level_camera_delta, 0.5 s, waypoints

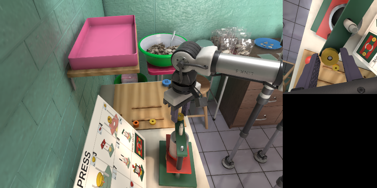R 105 475 431, 0 100 1, -80 1 -60, 37. Base. Camera 678, -3 65 76, 100 5 0

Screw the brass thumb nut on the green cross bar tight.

R500500500500501500486 B500500500
